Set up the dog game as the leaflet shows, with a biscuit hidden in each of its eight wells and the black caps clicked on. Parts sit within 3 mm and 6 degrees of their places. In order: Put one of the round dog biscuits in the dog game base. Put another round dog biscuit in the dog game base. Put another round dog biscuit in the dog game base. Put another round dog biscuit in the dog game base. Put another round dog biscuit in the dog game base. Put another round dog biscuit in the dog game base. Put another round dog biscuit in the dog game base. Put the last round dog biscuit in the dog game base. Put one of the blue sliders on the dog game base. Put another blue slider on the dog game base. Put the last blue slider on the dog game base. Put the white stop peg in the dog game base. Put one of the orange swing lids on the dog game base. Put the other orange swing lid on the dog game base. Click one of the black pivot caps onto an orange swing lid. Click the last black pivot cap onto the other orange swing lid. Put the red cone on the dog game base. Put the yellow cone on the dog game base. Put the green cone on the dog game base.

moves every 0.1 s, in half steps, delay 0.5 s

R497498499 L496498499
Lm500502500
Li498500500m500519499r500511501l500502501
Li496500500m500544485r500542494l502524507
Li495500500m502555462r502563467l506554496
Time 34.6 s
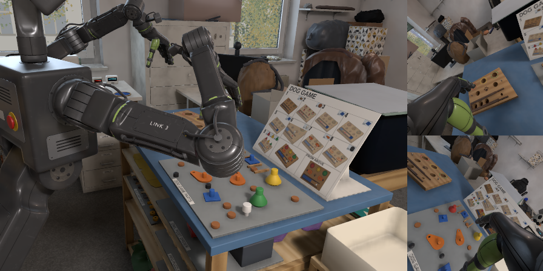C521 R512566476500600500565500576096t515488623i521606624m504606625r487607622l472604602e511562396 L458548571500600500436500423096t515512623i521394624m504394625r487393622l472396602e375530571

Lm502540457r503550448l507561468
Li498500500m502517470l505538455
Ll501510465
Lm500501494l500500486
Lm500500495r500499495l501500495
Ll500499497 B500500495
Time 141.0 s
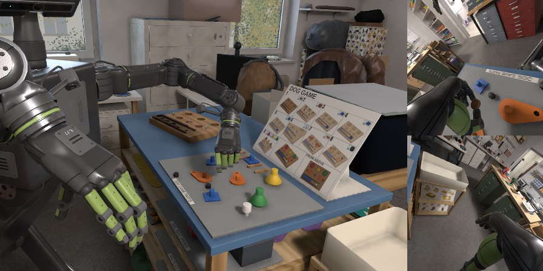C521 R470566341500600500597500475096t515488623i521606624m504606625r487607622l472604602e398563307 L517615483501600500509500600008t518471606i518438607m507457568r490459561l478460555e468553555

L482498602502468499500
L484500602502468499500
L484498602501468502500t499500499
L484498603501466502500
Re500502500 L484498603500466500500e439504507
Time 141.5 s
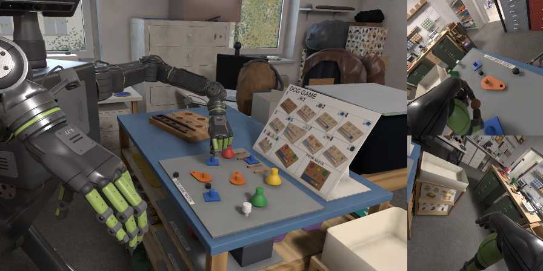C521 R470566341500600500597500475096t515488623i521606624m504606625r487607622l472604602e398563307 L513615512500600499477501597008t518471606i518438607m507457568r490459561l478460555e444554568

L482498602500468500500e447508504
L484498602502468499500
L484500602502468499500
L484498602500468500500
L482498602501468502500
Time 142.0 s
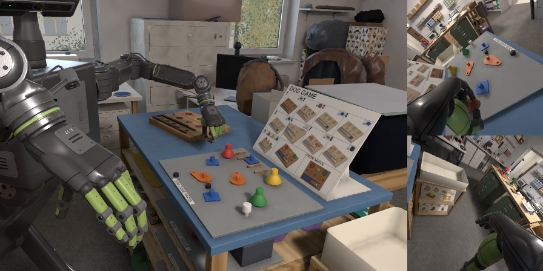C521 R470566342500600500597500475096t515488623i521606624m504606625r487607622l472604602e398563307 L508615541500600500448500585009t517471605i518438607m507457568r490459561l478460555e426553571

L484498603503468501500
L486498601502466499500
L484498602502466499500
L482500598502468499500
L486500588500472500500
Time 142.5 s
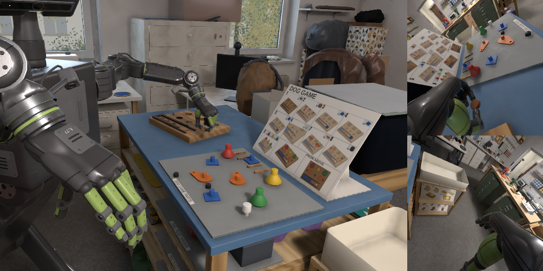C521 R469566342500600500597500475096t515488623i521606624m504606625r487607622l472604602e399563307 L503615569500600499424500566009t517471605i518438607m507457568r490459561l478460555e416554572

L491506566500480500500
L495512537502488499500
L498510513
L499502503
hold
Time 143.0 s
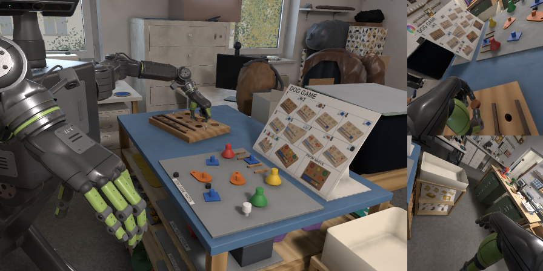C521 R469566342500600500597500475096t515488623i521606624m504606625r487607622l472604602e399563307 L498615597500600499408500540009t517471605i518438607m507457568r490459561l478460555e415554572

hold
hold
hold
L501498497
L502498493
hold
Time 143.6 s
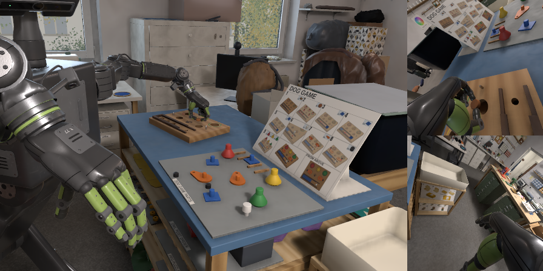C521 R469566342500600500597500475096t515488623i521606624m504606625r487607622l472604602e399563307 L497618602500600500406500535009t517471605i518438607m507457568r490459561l478460555e417554572

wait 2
L500512500500498500500
L503526501
L502526499
L500520500t500499500
L499510498i500501500
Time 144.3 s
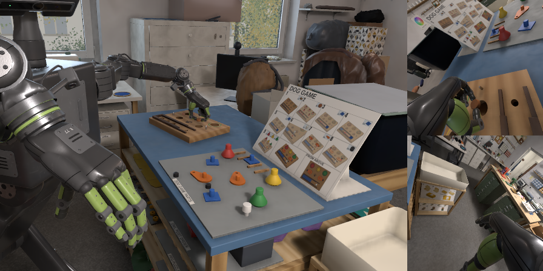C521 R469566342500600500597500475096t515488623i521606624m504606625r487607622l472604602e399563307 L498618602500600500406500535009t517471605i518438607m507457568r490459561l478460555e417554572

L499502498t500501500i500499500
Lt500504500i500497500
Lt500505501i500496499
Lt499504500
Lt500501500i499496500m500500503r500500502l500500502
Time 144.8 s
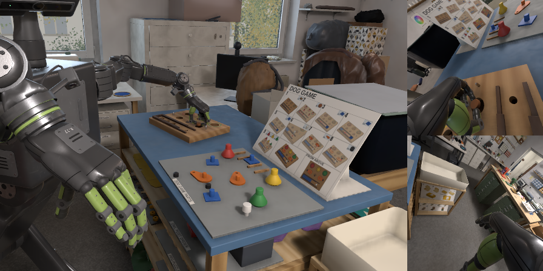C521 R470566342500600500597500475096t515488623i521606624m504606625r487607622l472604602e399563307 L498624602500600500406500534009t517471606i518438607m507457568r490459561l478460555e418556572

Lt500499500m500500504r500501503l501501503
Lm500500504
Lm500500503r500500502l500501502
Lr500500502l500500502
hold
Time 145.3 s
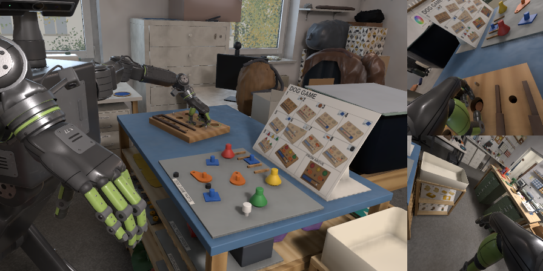C521 R469566342500600500597500475096t515488623i521606624m504606625r487607622l472604602e399563307 L498624602500600500406500534016t517476606i518434607m507457568r490459561l478460555e418556572

hold
L499482498
L500466494
L503456482
L506452471
L505460469
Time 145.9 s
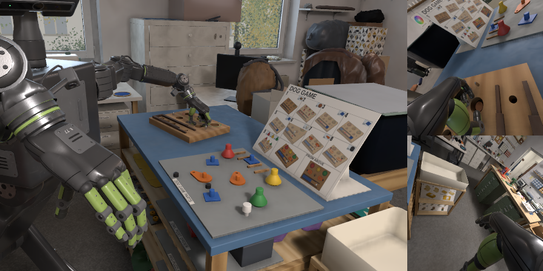C521 R469566342500600500597500475096t515488623i521606624m504606625r487607622l472604602e399563307 L498624602500600500406500534016t517475606i517431607m507457574r490460566l479461560e418556572

L505474475e489500499
hold
L501496496
L499498498
hold
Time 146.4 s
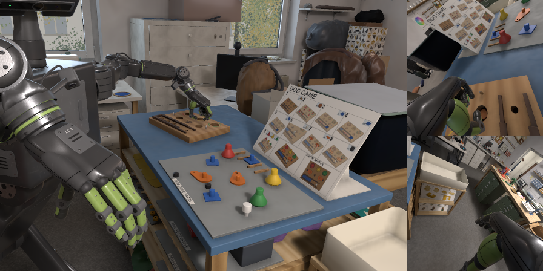C521 R469566342500600500597500475096t515488623i521606624m504606625r487607622l472604602e399563307 L499614597500600500406500534016t517475606i517431607m507457574r490460566l479461560e414553572

hold
Lt501503504i500496506m499500504
Lt501512513i500485515m499498521
Lt501524517i504472516m498478542
Lt498530512i506470509m500445544
Lt500525504i505483503m501447528
Lt498513499i503495500m502463508
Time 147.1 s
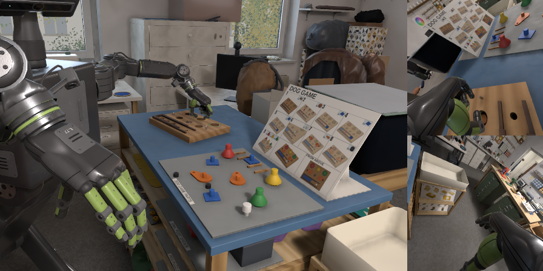C521 R469566342500600500597500475096t515488623i521606624m504606625r487607622l472604602e399563307 L499613596500600500406500534017t517475607i517430609m506457575r490460566l479461560e413553571

Lt498505499i502498500m501483500
hold
hold
Li500498499
L501492497t500492501i500508500m500508499
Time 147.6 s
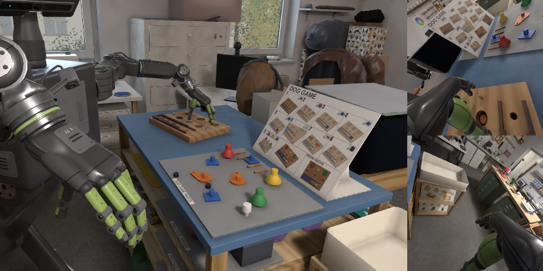C521 R469566342500600500597500475096t515488623i521606624m504606625r487607622l472604602e399563307 L499613596500600500406500534096t517510624i522397625m506402626r490460566l479461560e414553571

L503476495t500489501i500511500m500512499
L509466482501498502500t500486501i500510500m500512500
L527470454501492502500t500488500i500510499m500513500
L547480429500488500500t500488500i500512500m500513501
L555488416500486500500t500487500i500512500m500512500
L556496411500486500500t500488500i500512500m500512500
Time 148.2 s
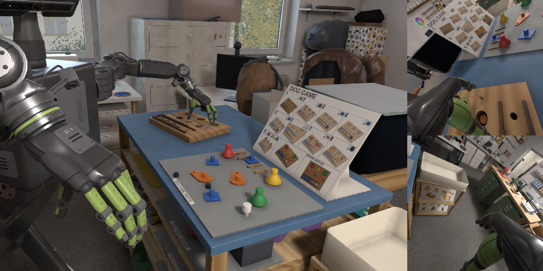C521 R469566342500600500597500475096t515488623i521606624m504606625r487607622l472604602e399563307 L500612596500600500406500534092t515507624i523402626m506399625r490460566l479461560e413553571

L556498411500486500500t500489500i500512500m500512500
L557498413500484500500t500491500i500512500m500512500
L555498414498484501500t500491500i500505500m500505500
L555498414498486501500t500497500i500504500m500505500
L557498413499486498500t500496500
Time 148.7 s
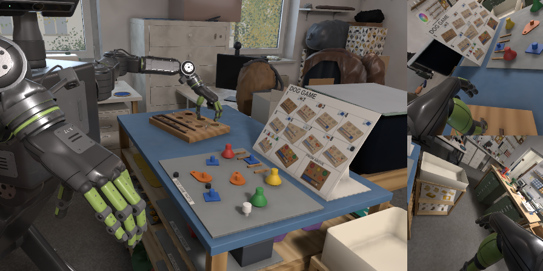C521 R469566342500600500597500475096t515488623i521606624m504606625r487607622l472604602e399563307 L510606580500600500403500525053t515487624i523420625m506419625r490460566l479461560e417549572

L557498413500484500500t500498499m500502499
L555498414500484500500t500499500m500501500
L555498414500484500500t500499500
L555500416500484500500
L552504419500486500500
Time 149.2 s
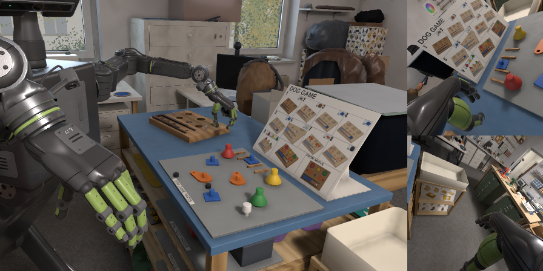C521 R470566342500600500597500475096t515488623i521606624m504606625r487607622l472604602e399563307 L526606556499600500401499512028t515475625i523433625m506432625r490460566l479461560e430550571

L546518427501488497500e571510471
L535528445501490497500e554508472
L516530472
L500530494
L496514501
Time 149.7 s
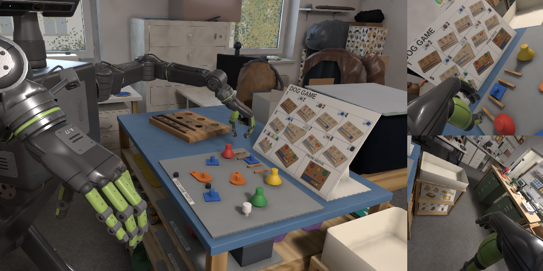C521 R470566342500600500597500475096t515488623i521606624m504606625r487607622l472604602e399563307 L542607533499600500400499497024t515473624i523434625m506434625r490460566l479461560e451555565

hold
hold
hold
hold
hold
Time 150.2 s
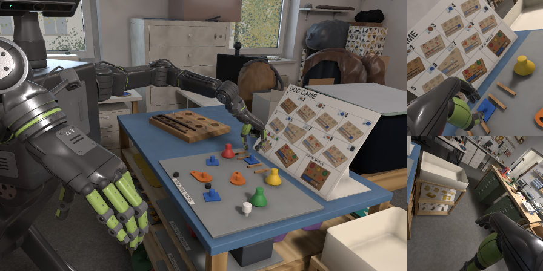C521 R470566341500600500597500475096t515488623i521606624m504606625r487607622l472604602e399563307 L548614523500600500400500492024t515473624i523434625m506434625r490460566l479461560e459557561

L496496501
hold
hold
L501508502
L501518504
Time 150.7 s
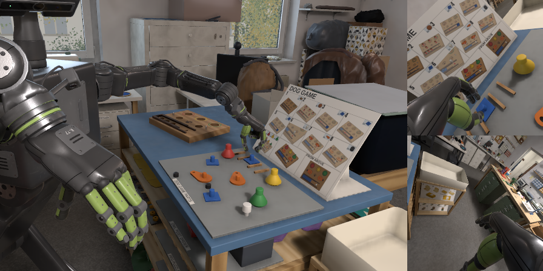C521 R470566341500600500597500475096t515488623i521606624m504606625r487607622l472604602e399563307 L548614523500600500400500492024t515473624i523434625m506434625r490460566l479461560e459557561

L503528501
L503530501
L501524502
L496516501
hold
